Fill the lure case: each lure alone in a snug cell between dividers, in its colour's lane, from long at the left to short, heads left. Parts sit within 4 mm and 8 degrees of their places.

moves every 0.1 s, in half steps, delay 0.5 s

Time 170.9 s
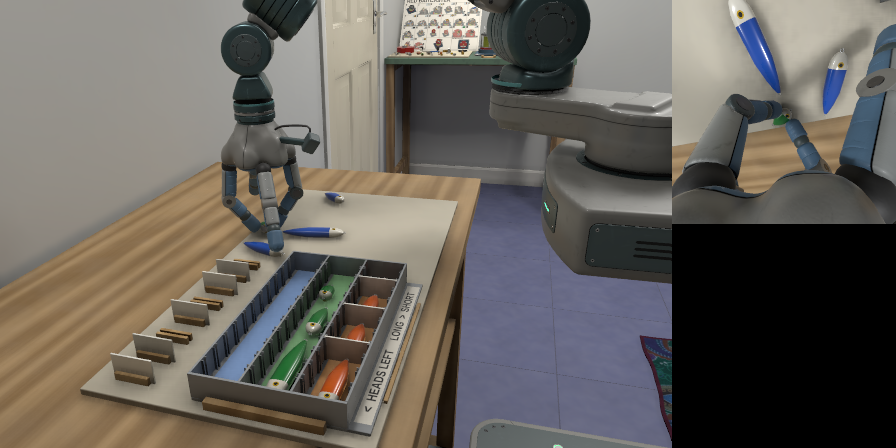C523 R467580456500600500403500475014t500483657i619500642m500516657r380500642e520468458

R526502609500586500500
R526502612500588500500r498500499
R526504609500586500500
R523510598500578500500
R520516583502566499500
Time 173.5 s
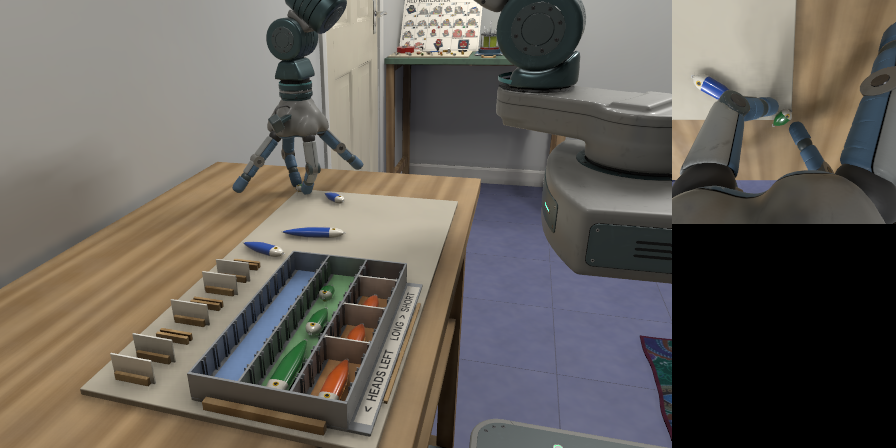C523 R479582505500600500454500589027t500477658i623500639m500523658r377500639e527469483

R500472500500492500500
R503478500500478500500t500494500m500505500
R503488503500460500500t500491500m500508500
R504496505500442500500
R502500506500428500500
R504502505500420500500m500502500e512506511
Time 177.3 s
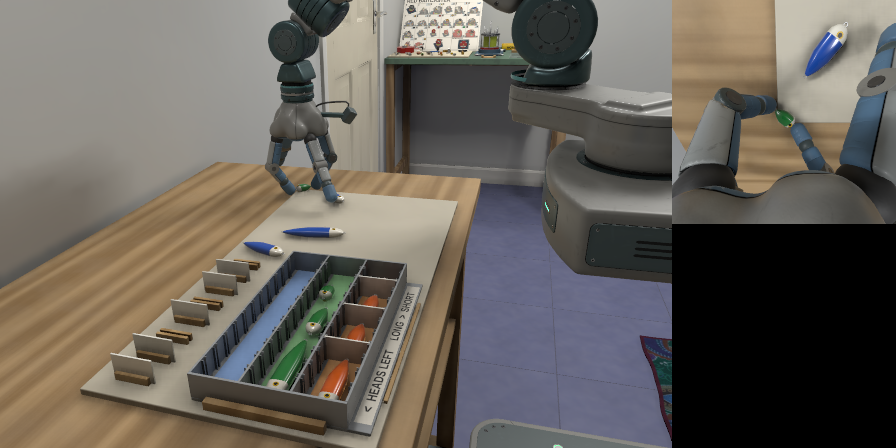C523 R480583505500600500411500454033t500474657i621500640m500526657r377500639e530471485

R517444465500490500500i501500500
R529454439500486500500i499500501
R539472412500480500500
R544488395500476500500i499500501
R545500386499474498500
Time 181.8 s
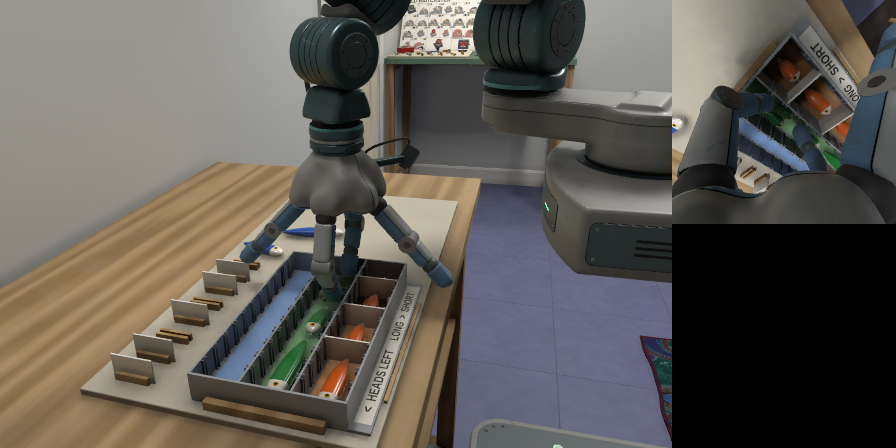C523 R497577402500600500469500405040t500470657i623500639m500530658r377500639e535459432

R484516500t500505500m500495500
R493516501506500500500t500505500m500495500
R498512501t500505500m500495500
Rt500505500m500496500
Rt500505500m500496501
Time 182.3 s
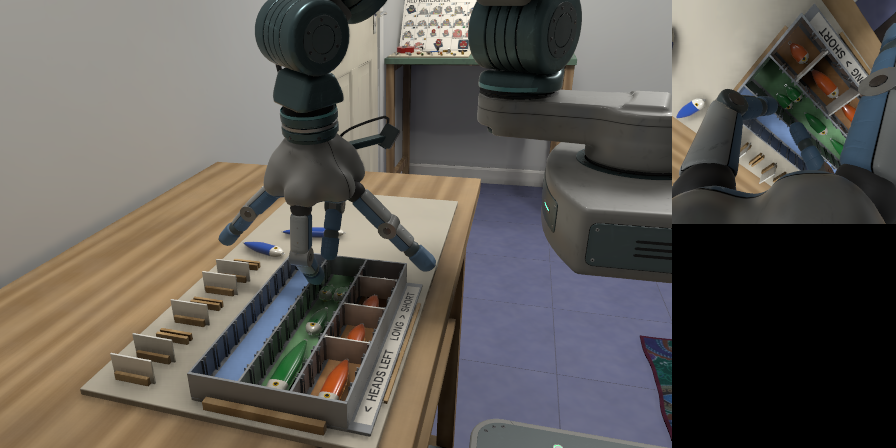C523 R491572402503599515469515406027t500477657i624500638m500523658r376500638e532460427

Rt500504500m500497501
R501504502t500501499m500501500
R501502502t500502499i498500501m500498499r503500503
R501494502t500502499i497500502r505500504
R500488500i496500504r506500505
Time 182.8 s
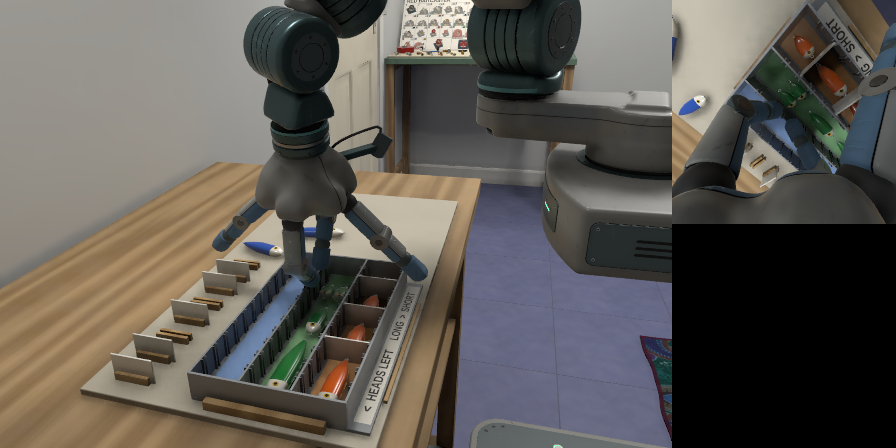C523 R489574402503598519468519407011t500485657i624500638m500515657r376500638e529462422

R500488500i496500503
Rt500498501i503500498m500502501r495500496
R500506500t500499500i501500499m500500501r497500498
R500514500500498500500i499500501m500499500r501500500
R500516500t500501500i496500503m500499500r503500502
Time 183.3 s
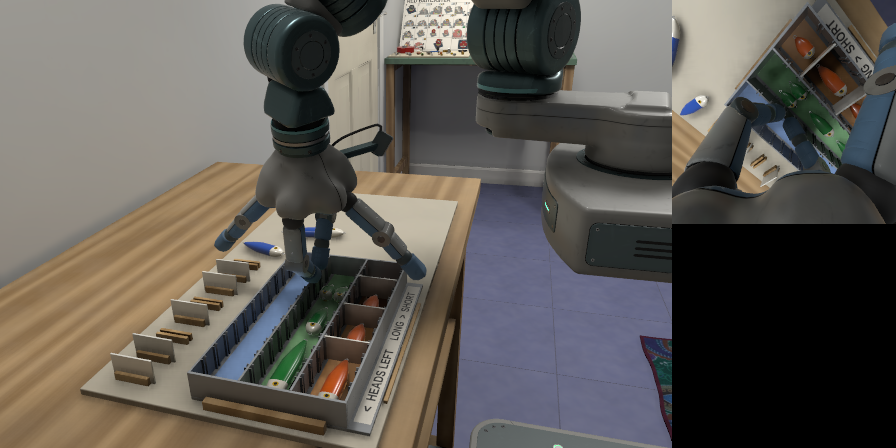C523 R490573402503598519468519407003t500489656i622500640m500511656r379500641e529462422

R500512500i496500503r503500503
Rt500499501i503500497m500501501r497500497
R500504500t500500499m500499500
Rt500501500i501500499r500500499
Rt500501500i498500502m500498500r501500501
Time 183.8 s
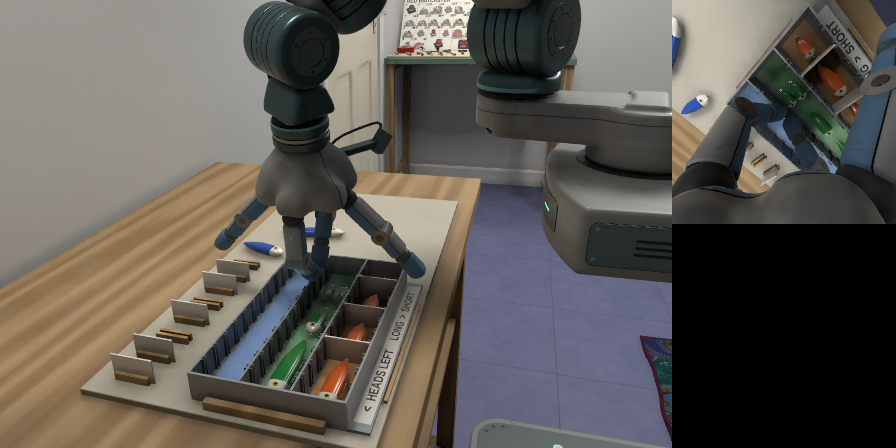C523 R490573402503598519469519407003t500489656i621500641m500511656r380500641e530462422

Rr503500502
R507512499502500499500t500499501i503500497m500502501r498500498
R515526496i504500496m500503501r496500497
R516532494503500497500m500505502
R507524496i502500499
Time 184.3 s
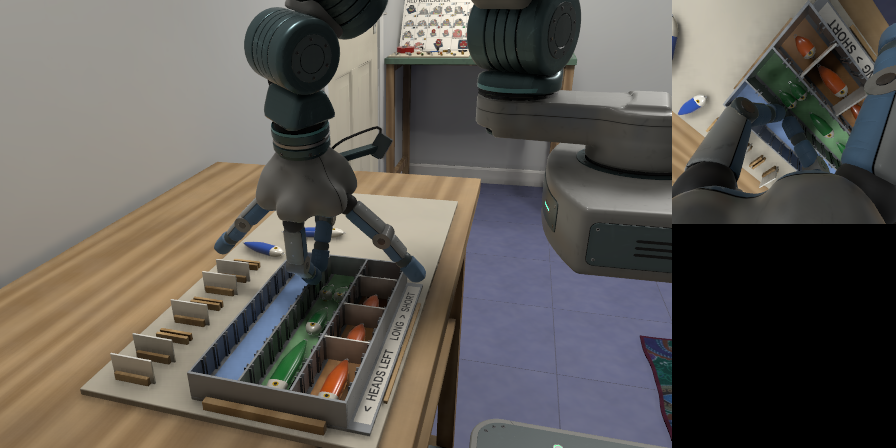C523 R490574402503598519469519407002t500489656i621500640m500510656r378500640e529462422

R503512503m500501501
R503506513
R505504519
R508504519t500501500
R510504518500498500500m500498499
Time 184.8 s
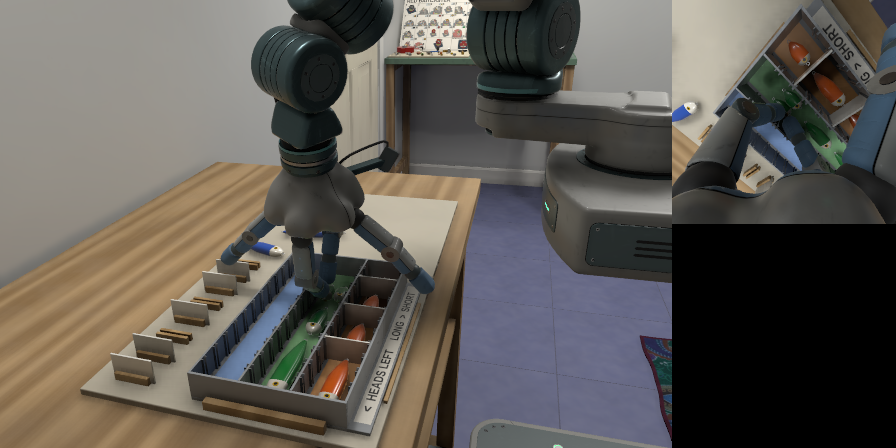C523 R492578401504598520469521407003t500488658i623500638m500511657r377500639e528464420

R513504515
R516504516
R517504517t500501499m500498499
R514504514
R511504509
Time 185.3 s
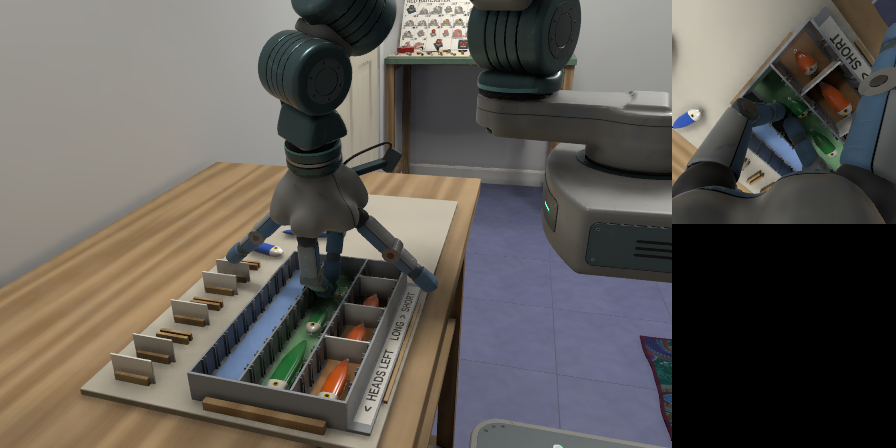C523 R493579405504598521470521407005t500488658i624500638m500513658r376500638e528463421

R507502505m500498499
R501498502
R500490500m500498499
R500482500m500499500
R493478504m500501500
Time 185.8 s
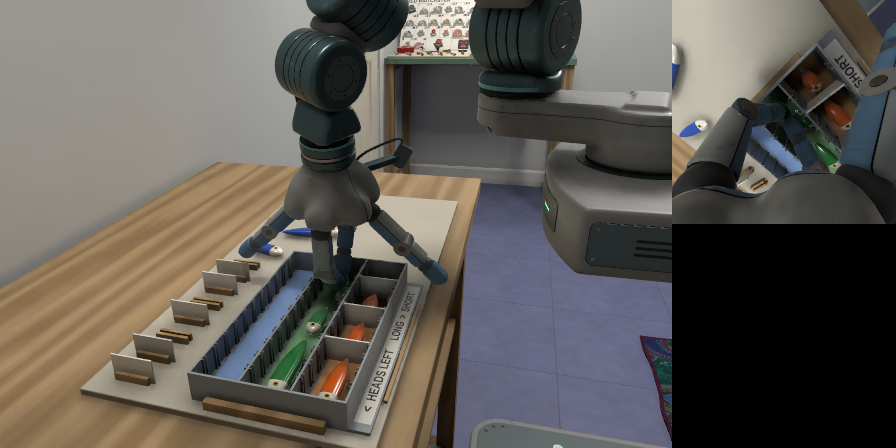C523 R497579408504598521470521407004t500489657i624500638m500512658r376500638e531462424

R481478505
R481486505
hold
R498500501
hold
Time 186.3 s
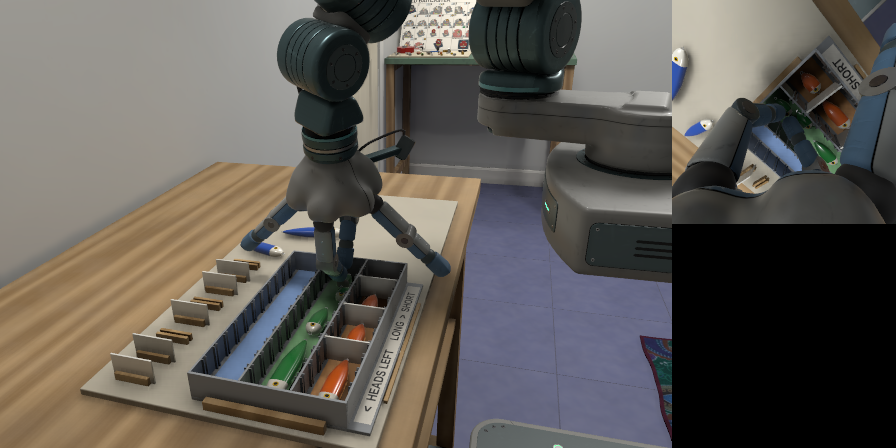C523 R497576409504598521470521407002t500489657i624500638m500510657r376500638e532460425

hold
R502494499496498501500
R502486496491498502500t500493500m500506500
R504486492483496504500t500486500m500513500
R506492485474494506500
R506496479467494507500
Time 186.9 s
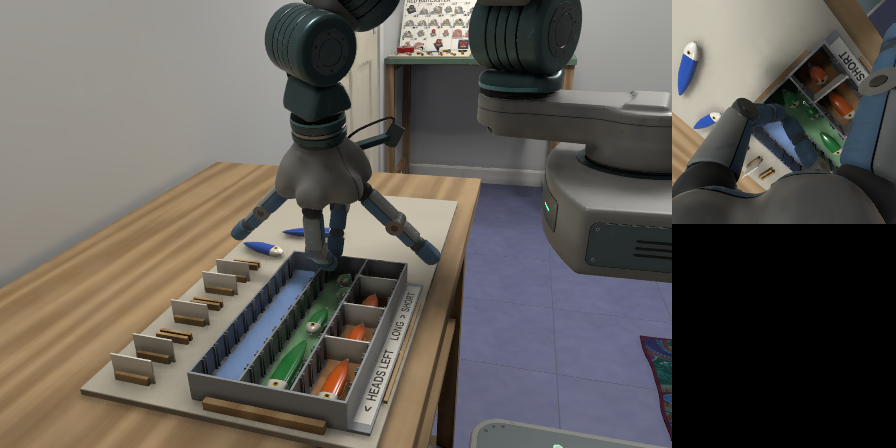C523 R494574410504598521470521407003t500489657i624500638m500511657r376500638e532460426

R508500478461492507500
R506502476458490506500
R506502476458490506500
R506502479460492505500
R506504479461492504500
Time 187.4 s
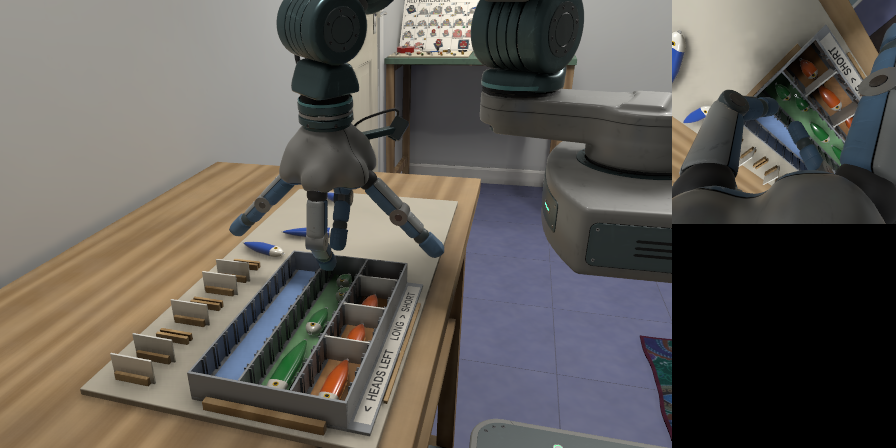C523 R495571407500600506473506404027t500476657i624500638m500522657r376500638e536457432

R503506485469494503500
R502510490479496502500
R502518496
R502524499
R500524500499500498500e490514501
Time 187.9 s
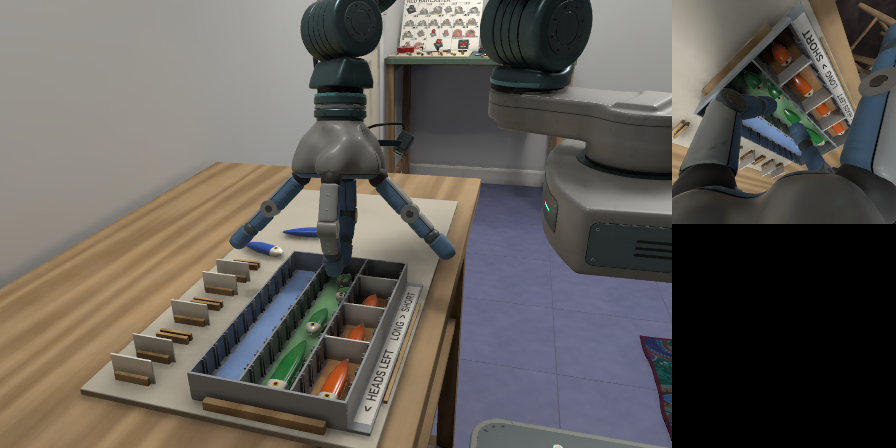C523 R497571400495597474481474405030t500475657i624500638m500524657r376500638e540455444

R500520500
R501514502
R499510498
R493506498
R487504498
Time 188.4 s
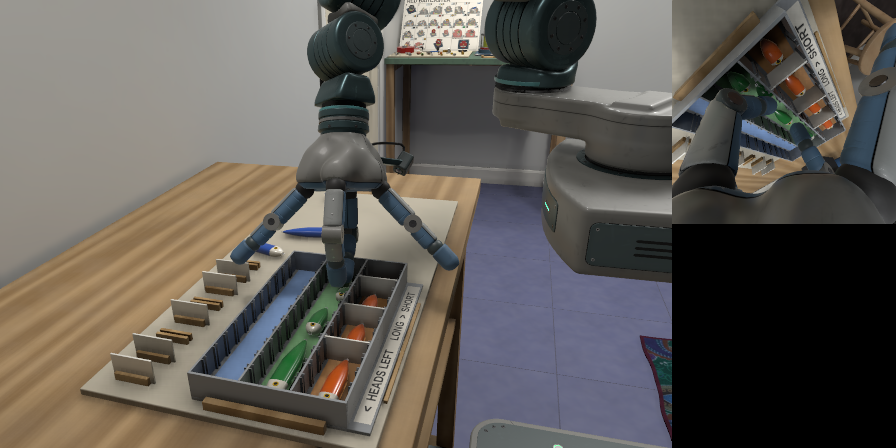C523 R497574397495591459484459410030t500475657i624500638m500524657r376500638e536458447

R483504496t500499501
R485502494
R490502495
R497502497
R500500500t500499501
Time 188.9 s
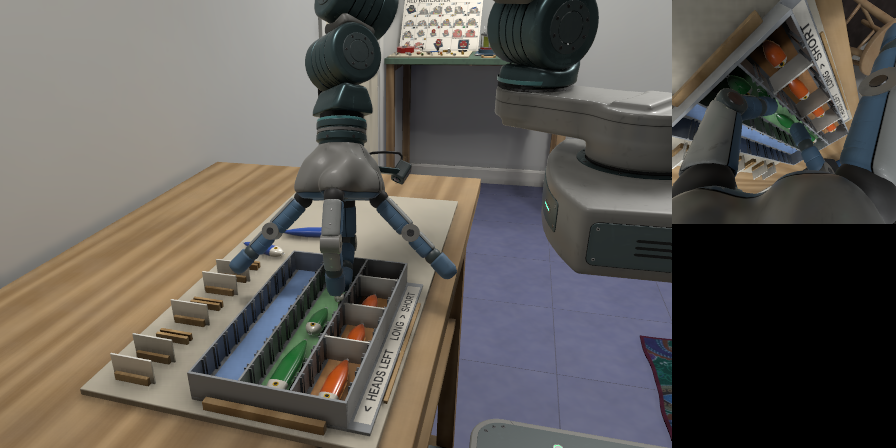C523 R496576397495591458484458411029t500476657i624500638m500524657r376500638e535460447

R501494502
R500484500t500499501
R500476500t500500499
R500482500
hold
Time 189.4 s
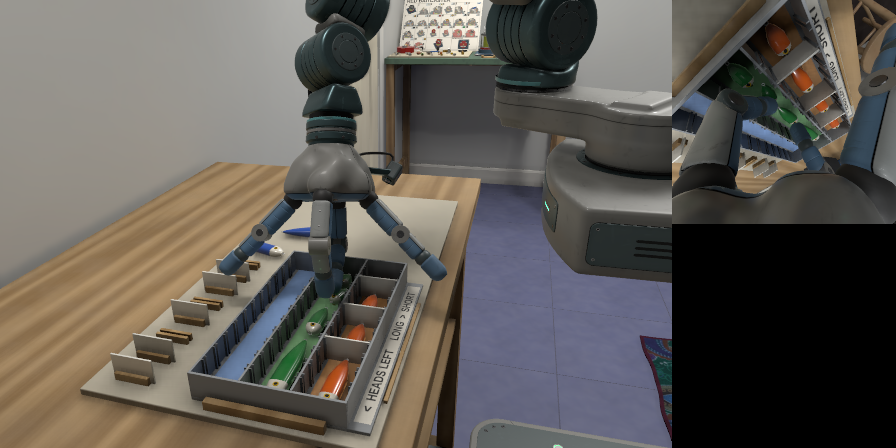C523 R494576396495591459484458411029t500476657i624500638m500524657r376500638e533461446

hold
hold
R501502502506502500500t500504500m500496500
R501500504512508498500
R501500507523516496500t500504500m500496500
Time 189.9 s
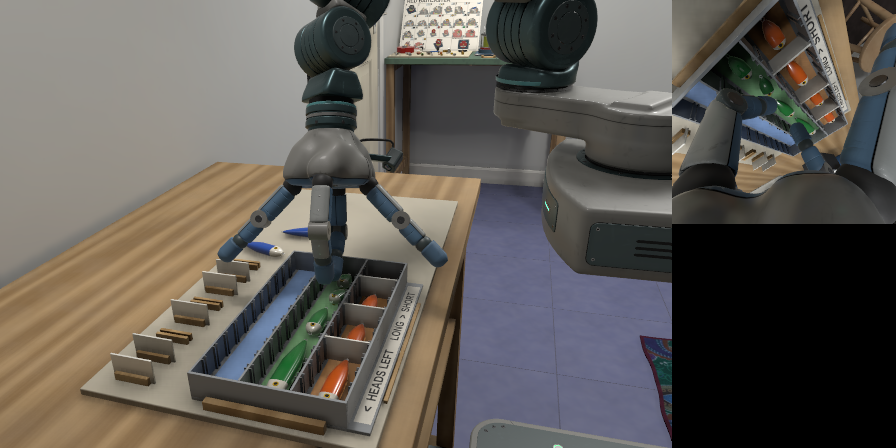C523 R494572396495591459484458411030t500475657i624500638m500524657r376500638e535459447

R500502513532522494500t500504500m500496500
R502506514536524493500t500504500m500496500
R502510514535524492500t500504500m500496500
R501512510528520492500t500504500m500496500
R501512507519512495500t500504500m500496500
R501510504509506498500t500504500m500496500
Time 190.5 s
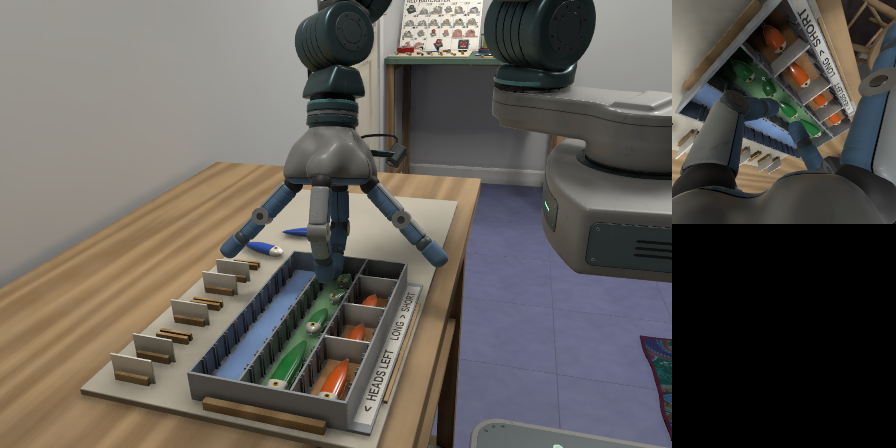C523 R494572397495593464480464409024t500479657i624500638m500521657r376500638e537457445

R500506503t500501500m500498499
Rt500501500i498500502m500497499r502500502
Ri499500500m500498499r501500500
Rt500502499i499500501m500498499r502500501
R505510496502500499500i498500502r502500502
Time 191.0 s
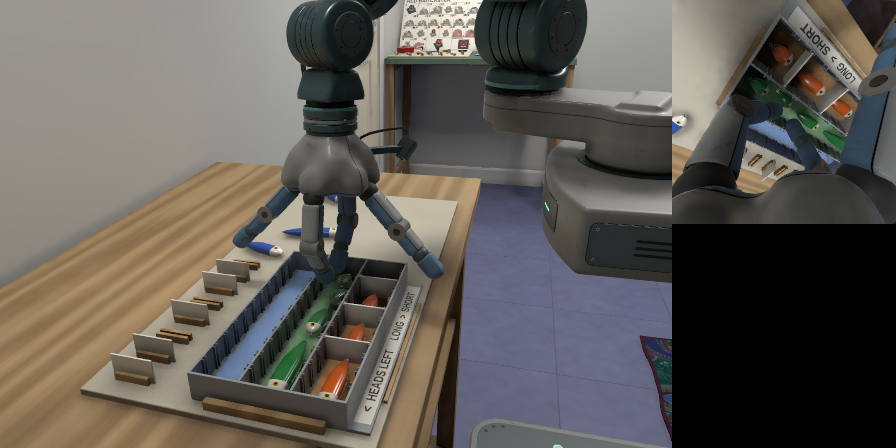C523 R494574401497600493460492409011t500485657i624500638m500515657r376500638e536457436

R512524493500502494500m500499500r504500503
R514530491i498500502r505500504
R507524496
R500514500499486498500i499500501r503500503
R491506502499458498500i499500501
R487504503500446500500
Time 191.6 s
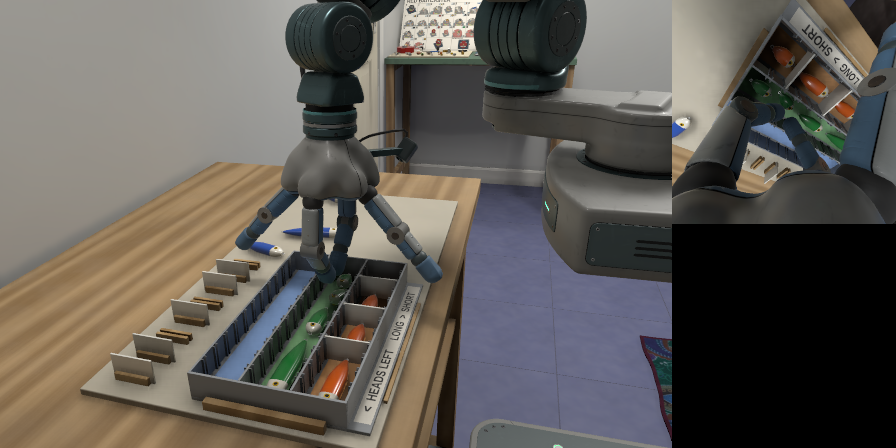C523 R495575402498600494459494409004t500488656i622500640m500511656r378500640e535458435

R488504502500454500500r499500499
R494502502500470500500r497500498
R496498501
R498492501
R500484500
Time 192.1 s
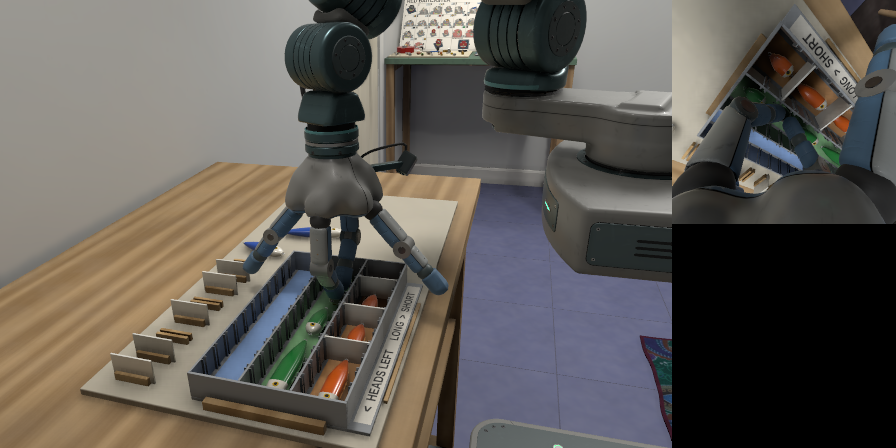C523 R496579400501600494465495406003t500489656i620500642m500511656r383500644e532460433

R496478501
R483476501
R480484501
R489494499
hold
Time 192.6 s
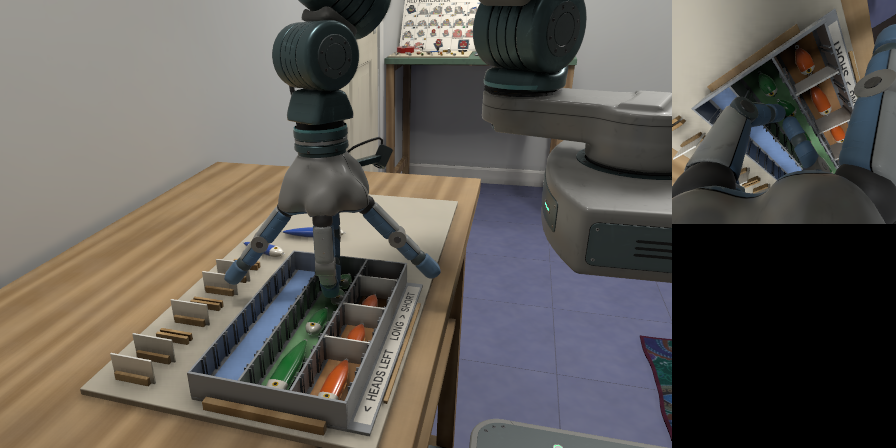C523 R494578401503600494494494400003t500489656i620500642m500511656r381500643e531460433

hold
hold
R501502502496504501500r499500499
R503502503488508502500t500499501i502500498m500501501r497500498
R502502506478514505500t500498501i504500497m500502501r496500496
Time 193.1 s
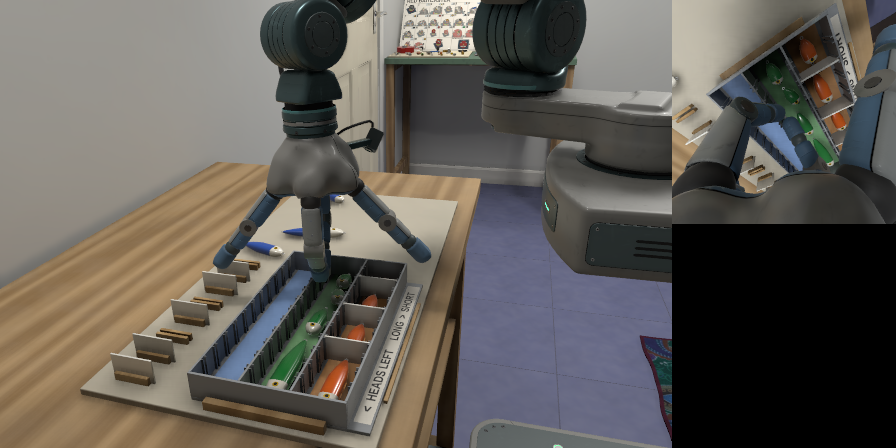C523 R491573401503600494493495400003t500489656i620500642m500511656r381500643e532459434

R502502509470520507500t500498501i504500496m500503501r496500496
R505504509464524510500
R506508508464524510500
R504516505471520509500
R503524503480514507500
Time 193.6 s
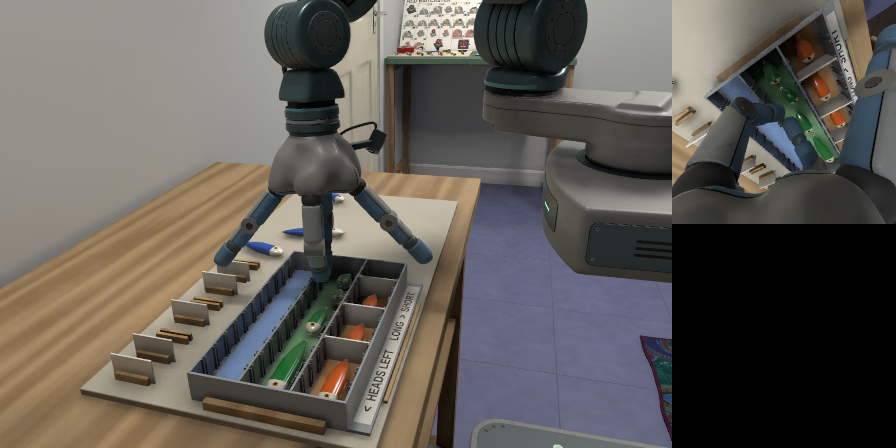C523 R491573401501599489490489401004t500488657i620500641m500511657r380500641e533459436

R501524502
R500520503496502501500
R501514502
R501510502
R503506500
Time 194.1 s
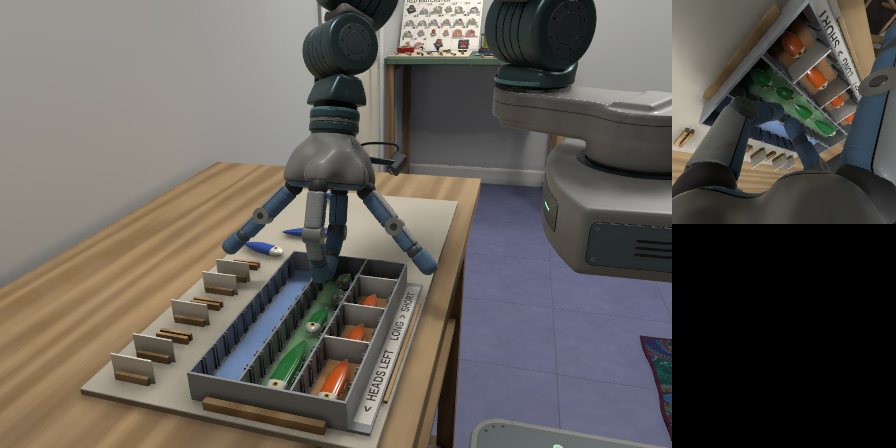C523 R492575402488592463473461412008t500487657i624500638m500514657r376500638e536458447

R504504499
R506502498
R504502499
hold
hold
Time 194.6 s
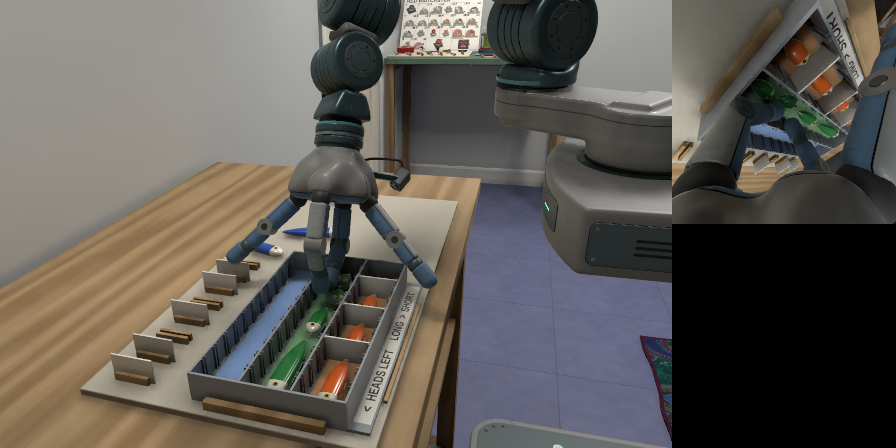C523 R492579402487591460472458414008t500487657i624500638m500514657r376500638e534460448

R500498500
R500494500
R500484500
R497474500
R487472506
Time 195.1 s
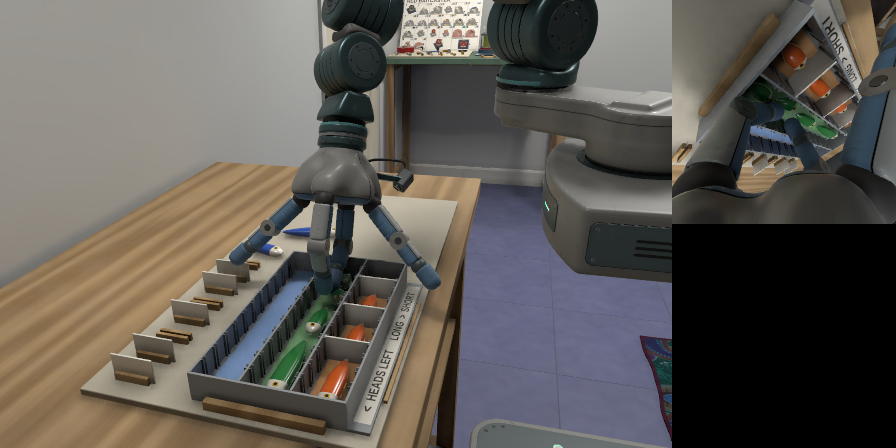C523 R493579402487591460472458414008t500487657i624500638m500514657r376500638e534460448

R478478508
R481488505
hold
hold
hold
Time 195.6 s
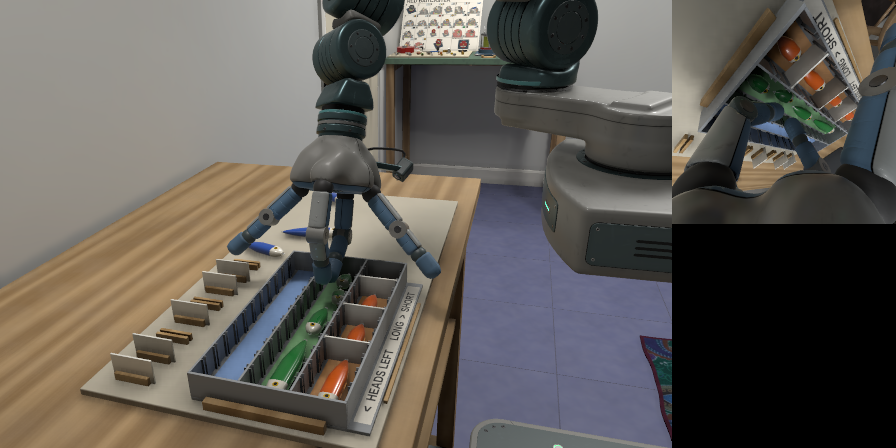C523 R493575402487591460472458414008t500487657i624500638m500514657r376500638e537458449

R503502500504500499500
R506502498510498497500
R510502494520496493500
R514504491529496491500
R515506490532496491500
R514510488532496491500
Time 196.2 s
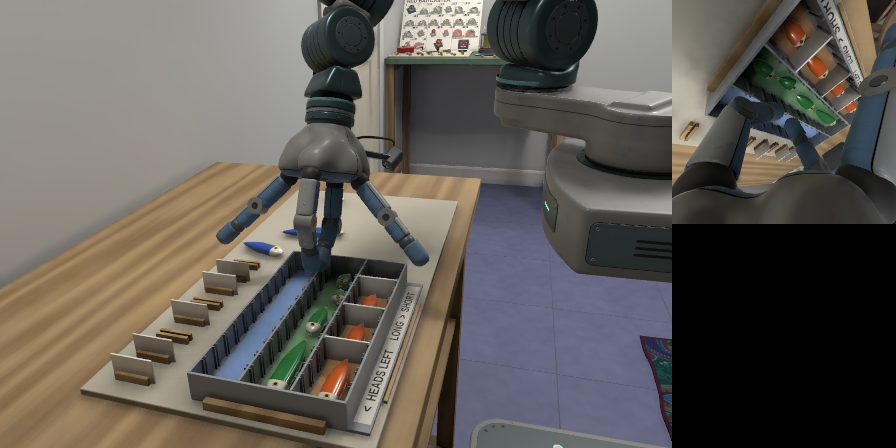C523 R490572403487591460472458414008t500487657i624500638m500514657r376500638e537457450

R509512492525498492500
R509514495516500494500
R513522497507500499500e498510486
R517530496
R513528497
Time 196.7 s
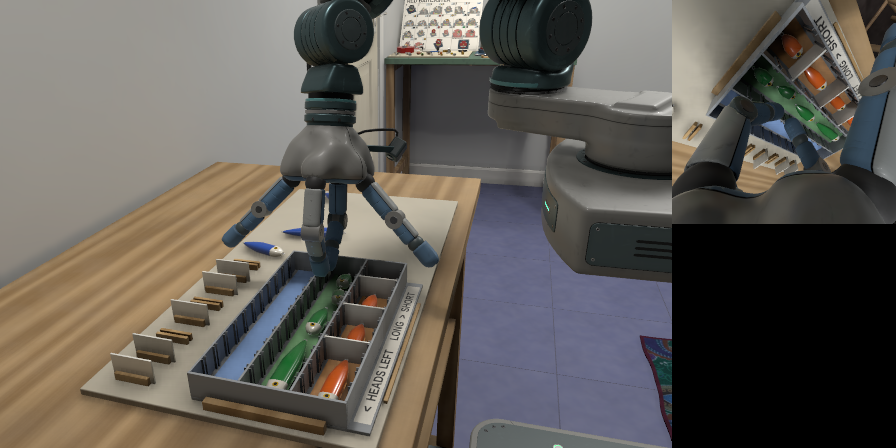C523 R493572402493597478473477407008t500487657i624500638m500514657r376500638e538456443

R503520497500502500500
R494510500500518500500
R488504502500534500500
R488504502500534500500
R490502501500524500500m500499500
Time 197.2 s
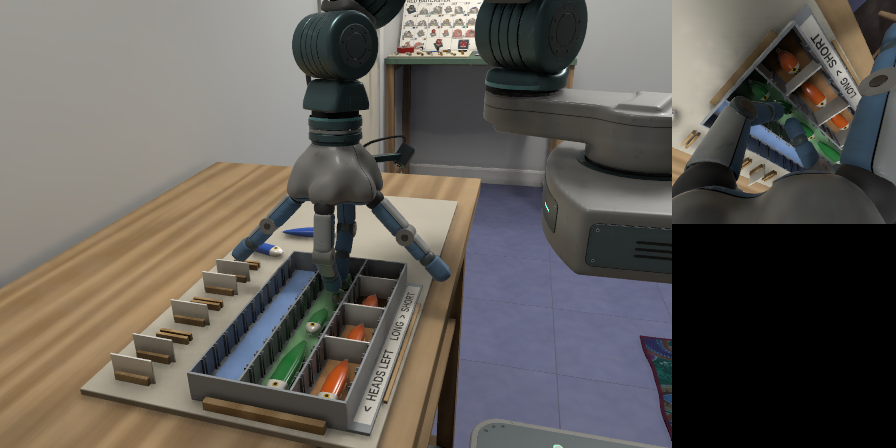C523 R496576401497599490473490404008t500487657i624500638m500514657r376500638e536458436

R494500500500514500500
R497496500
R500488500
R498480501
R490478506
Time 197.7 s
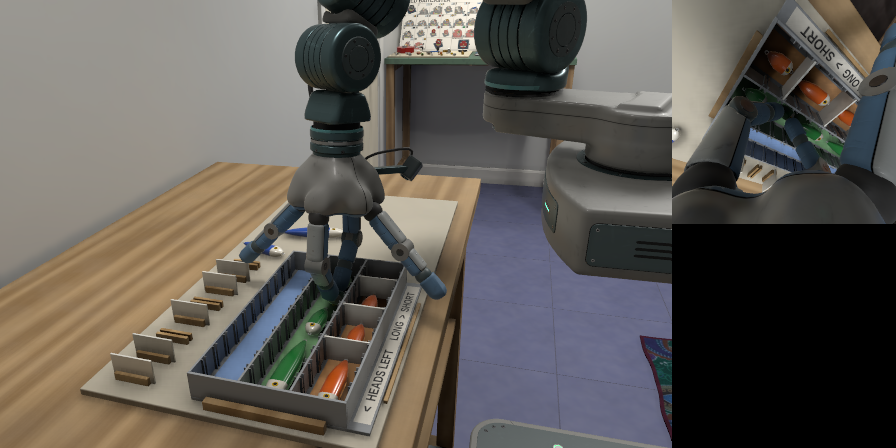C523 R495579401496600491459490409009t500487657i624500638m500514658r376500638e534459434

R482480510
R486488509
hold
hold
hold
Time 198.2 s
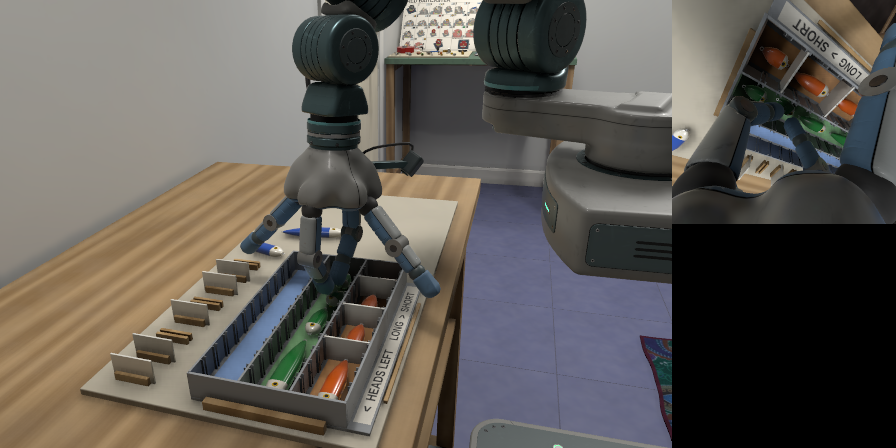C523 R494577401495600492451490413008t500486657i624500638m500513658r376500638e535458435

R502504496502502499500t500502499m500497498
R506506492505504496500i498500502r502500502
R507506489507506496500i499500500m500498499r501500500
R507506489507506496500i498500501m500498500r502500501
R503504495506504498500i498500502m500499500r502500502
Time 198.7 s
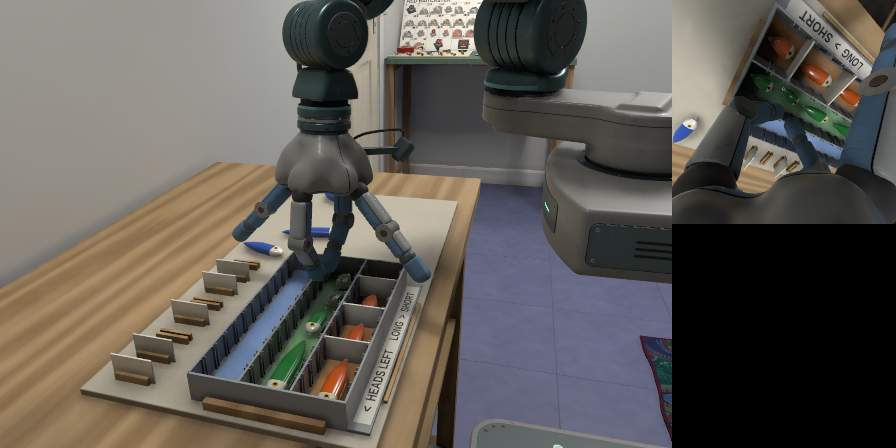C523 R492573403495600492451490413008t500486657i624500638m500513658r376500638e536457437

Ri497500503r503500503
Ri495500504r505500504
Ri497500502r503500502
hold
R506510498497496500500i498500502r502500501
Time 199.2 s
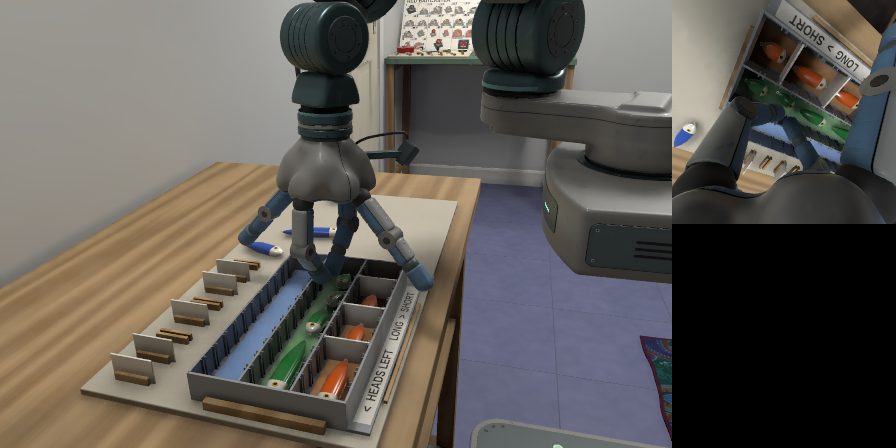C523 R493574401497600496447496415003t500488656i622500640m500511656r378500640e535458433

R514524491497490500500r502500502
R516530491498490501500
R509524495498494501500i501500499
R500514500498486501500i503500498
R494508505500468500500
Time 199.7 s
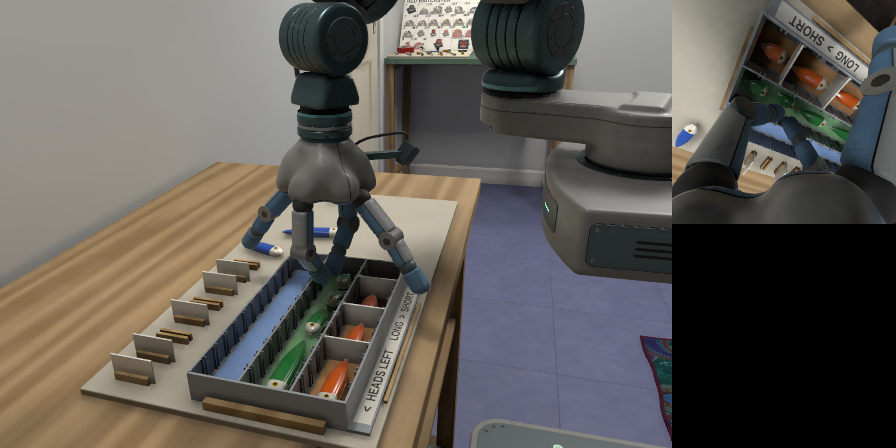C523 R493574401498600497447496415003t500488656i618500643m500510656r382500643e535458433

R491504508500460500500
R491504508500462500500r499500499
R495504507500474500500
R498500504
R500492503r501500500
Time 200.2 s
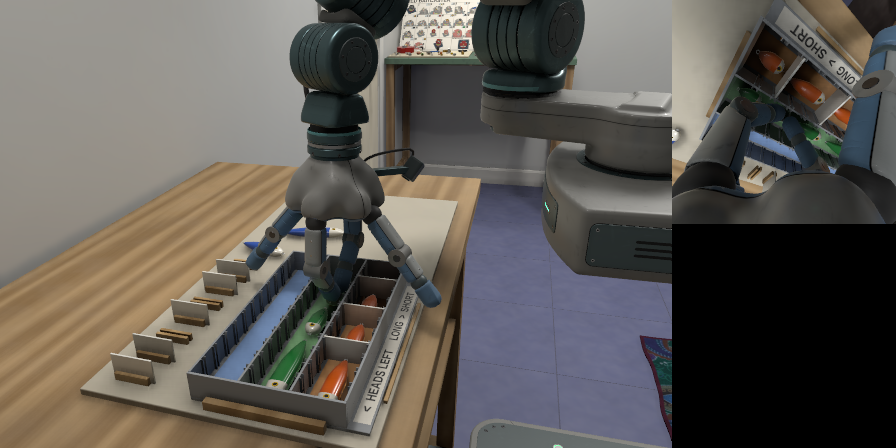C523 R496579399497600495455495411003t500488656i618500644m500510656r384500645e533459431

R500484500500500500500
R496478501
R484478503
R480484504
R488494502
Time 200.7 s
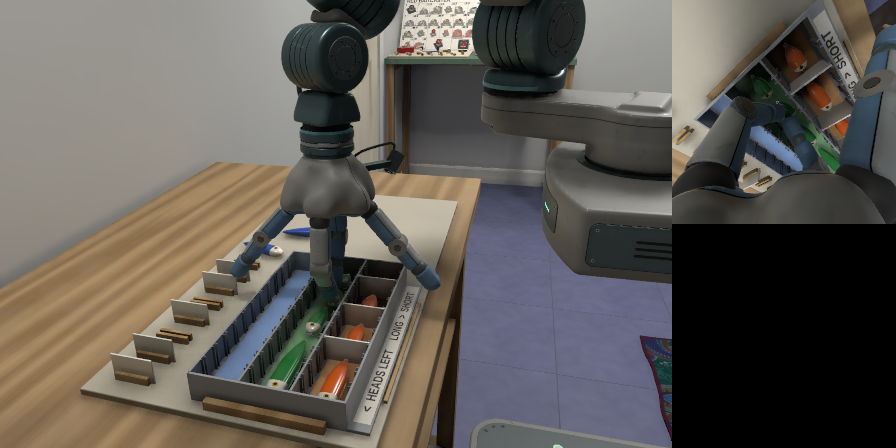C523 R494579401499600495480495402003t500489656i619500643m500511656r383500644e532460432

R497500500
hold
hold
R503502500504500499500i501500499r499500500
R504502499512502498500t500499501i503500498m500501501r497500498
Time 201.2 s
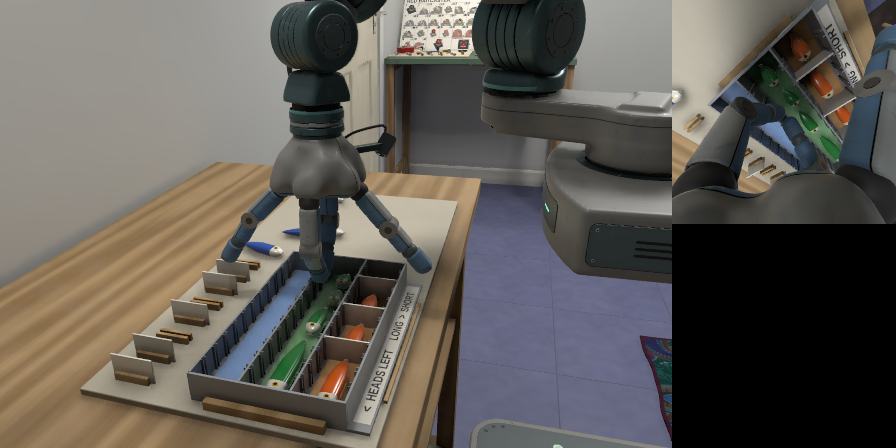C523 R491574401499600495480495402003t500489656i619500643m500511656r385500645e534458434

R507502496522506495500t500498501i504500496m500502501r493500494
R512502495530508493500i504500496m500503501r493500494
R516504494539508491500
R516506494541508489500
R515512496538508489500
R513516497533508490500
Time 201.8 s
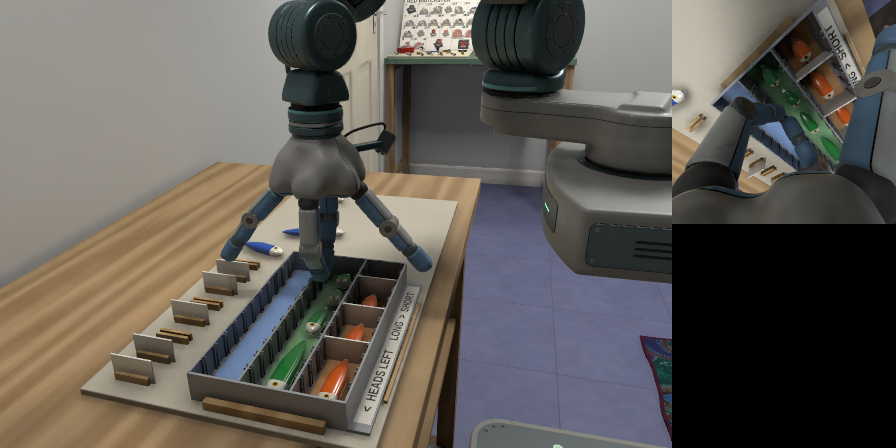C523 R492573401499600498479498402004t500488657i620500642m500511656r383500644e533458433

R509518498523506493500
R506518498513502497500
R503514500507500499500
R500510500
R497506500
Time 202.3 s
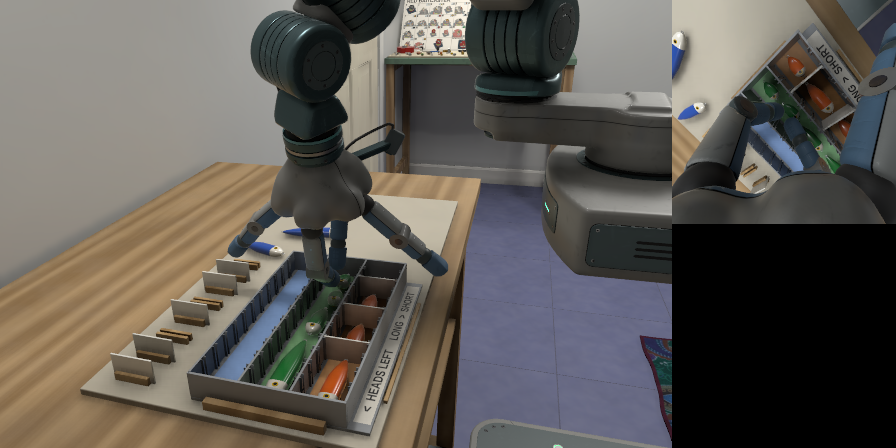C523 R495574401509595529474531409008t500487657i624500639m500513657r377500638e529463416

R497504503
R497504503
R497502503
R497502503m500502501
R498500501
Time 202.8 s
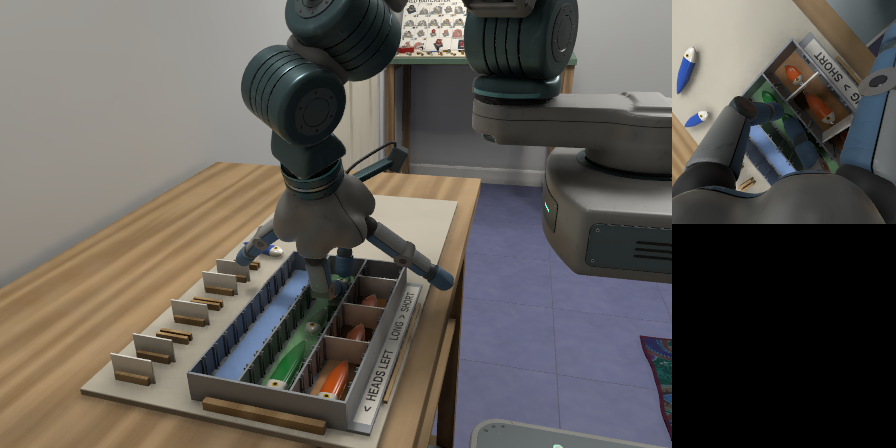C523 R497577401513590541472543414007t500487657i624500638m500513657r377500638e526468407

R500498500m500502501
R500494500
R500484500
R498474501m500499500
R488472505
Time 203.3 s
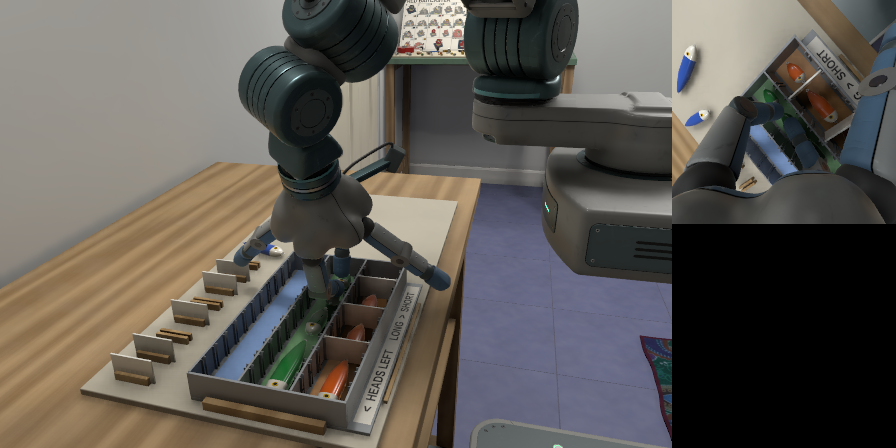C523 R496577401513590540473543414007t500487657i624500638m500512657r377500638e525468407

R478478508
R481488505
hold
Rm500501500
hold
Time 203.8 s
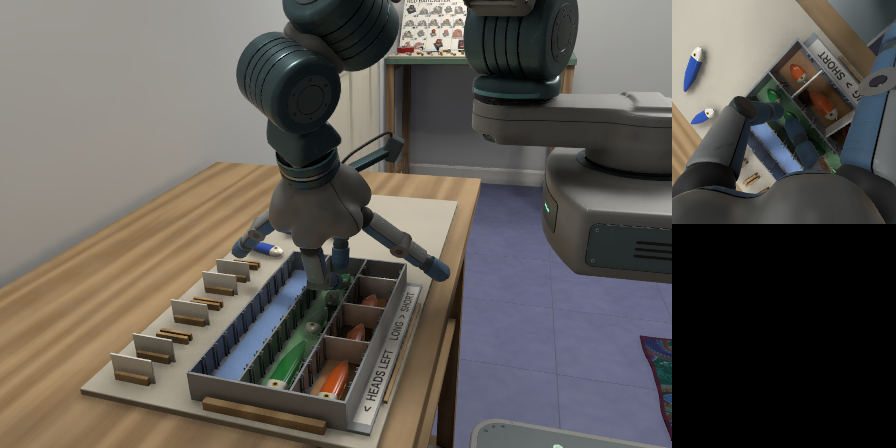C523 R496574402513591540472542414008t500487657i624500638m500514658r377500638e527466409

hold
R489498493496500501500t500498500m500502500
R474492488491500502500
R449492477487500503500
R426496465481502505500
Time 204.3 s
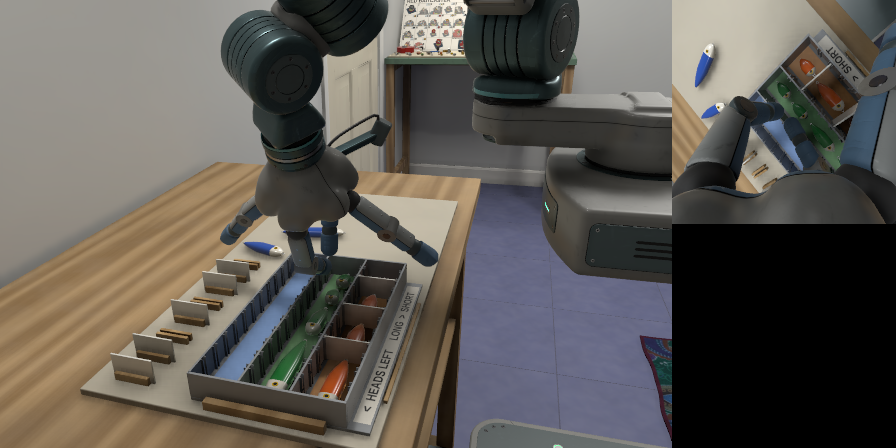C523 R493570403513591540473542414007t500487657i624500638m500513657r377500638e526466410

R407500455477502507500
R396502451472500508500e457532510
R394504448471500509500
R393508451471500509500
R400514453472500508500
R413520458477500507500
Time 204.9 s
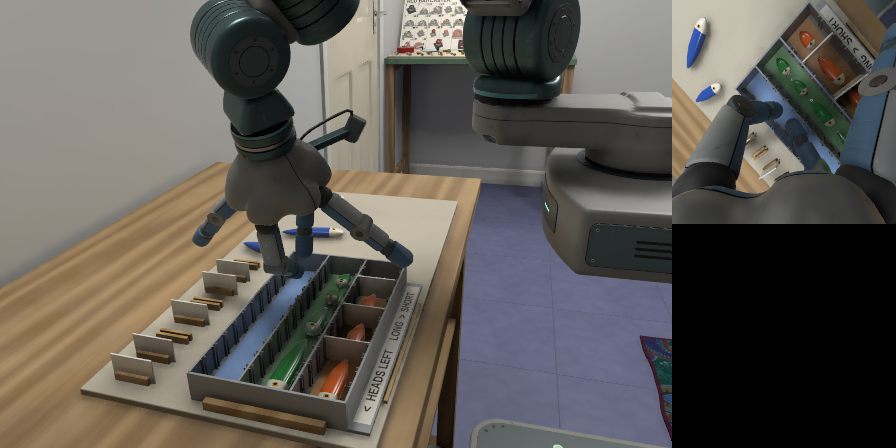C523 R485569399512593534472536411012t500485657i624500638m500515657r377500638e523467410

R439520471481500505500
R463518481488500505500
R482510491493500504500
hold
hold
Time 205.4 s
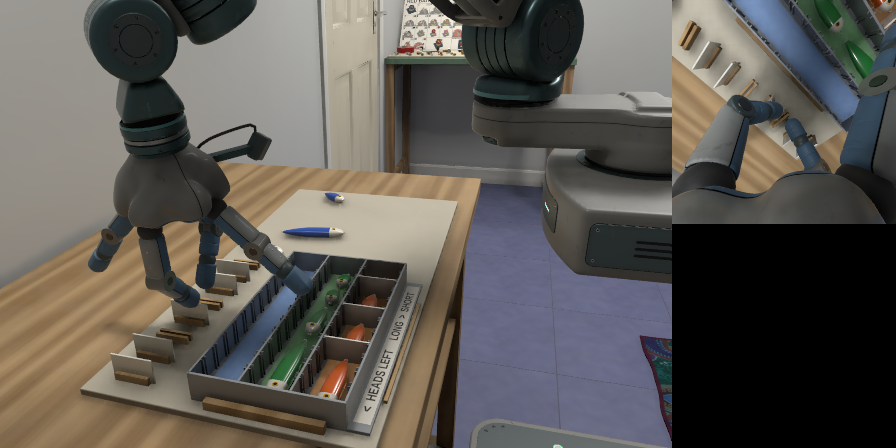C523 R456570384506599509470510405012t500485657i624500638m500515657r377500638e510477411

hold
R502518487
R505532478
R503530482
R502520493t500505500m500495500
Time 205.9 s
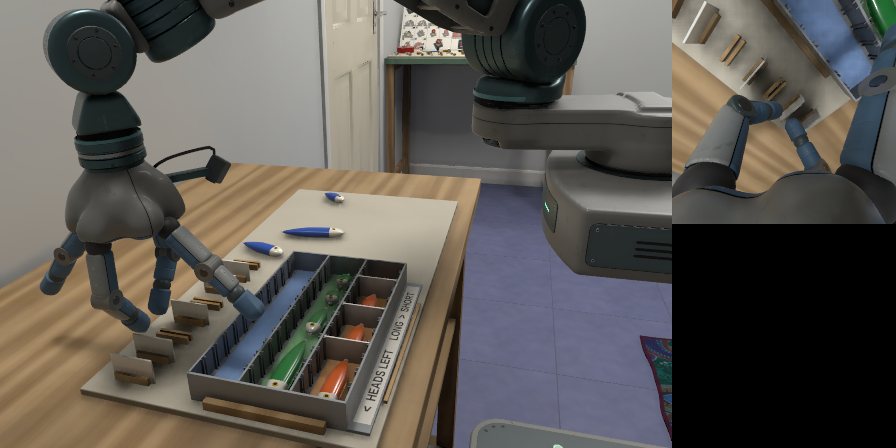C523 R446573379503600499470500405012t500485657i624500638m500515657r377500638e504483411

R498512501
R500508500t500505500m500495500
R500506500t500505500m500495500
Rt500505500m500495500
R501502502t500501499m500498498r500500501
